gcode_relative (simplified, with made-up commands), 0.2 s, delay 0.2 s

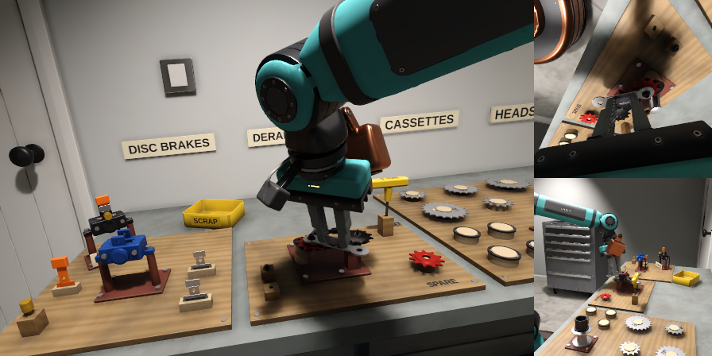R 501 49 910, 19 -27 -94, 83 55 1, 23. Camera 175 264 1108, 91 -33 -26, -36 -93 -8

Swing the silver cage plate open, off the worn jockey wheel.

G91 G1 X0.0 Y0.0 Z0.0 A0.0 B0.0 C0.0 S0.0
